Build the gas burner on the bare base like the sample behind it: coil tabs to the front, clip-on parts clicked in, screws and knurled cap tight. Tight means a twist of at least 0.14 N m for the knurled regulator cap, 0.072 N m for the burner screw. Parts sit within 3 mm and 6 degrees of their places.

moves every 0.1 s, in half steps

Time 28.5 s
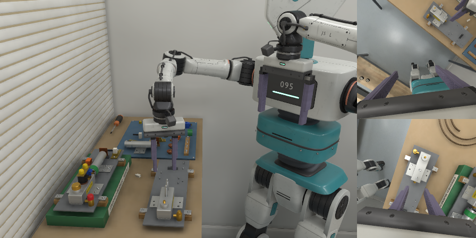C522 R487640488500600499402500479051e493567560 L575589474500600500435500576128e627536421

R488510637502448499500
R490512637502444499500
R490516637502444499500
R488516635502442500500
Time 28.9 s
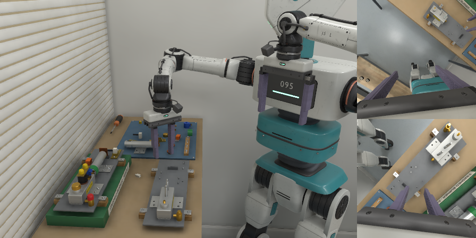C522 R484642517500600499419500442051e493569589 L575589474500600500435500576128e627536421

R488516635502440500500
R488514635502440499500
R488514635502442499500
R488516635502442500500
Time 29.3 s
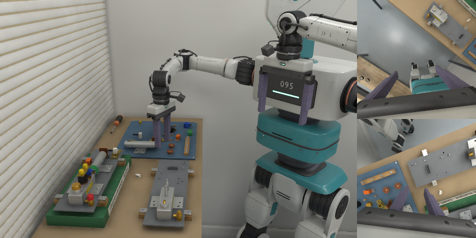C522 R482645547500600500451500413051e503575615 L575589474500600500435500576128e627536421

R488516635502442500500
R489518633502444500500
R489520633502448499500e586528572
R488522629502450499500e582528563
